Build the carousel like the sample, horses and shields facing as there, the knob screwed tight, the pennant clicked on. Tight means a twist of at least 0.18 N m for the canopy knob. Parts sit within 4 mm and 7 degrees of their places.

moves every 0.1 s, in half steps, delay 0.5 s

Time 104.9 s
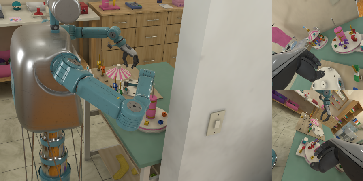C530 R519715592493600498513503599024t515527625i521566625m504566625e506671499 L506717700504600501403503522018t515470624i521437625m504437625e410676717

B507522517
B510531523
B513539529
B515546534
B517552538
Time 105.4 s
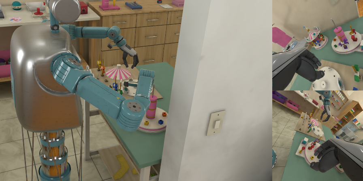C530 R519715593493600498512503599024t515527625i521566625m504566625e507671502 L505717702504600502402503522018t515470624i521437625m504437625e408676720

B518557542
B519561545
B519564548
B519566549
B520566548
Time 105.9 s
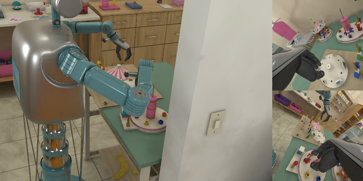C530 R515715626493600497501503600024t515527625i521566625m504566625e514671537 L490717732504600502401503512018t515470624i521437625m504437625e391676742

B520564547
B519562546
B517558543
B516553539
B515547535
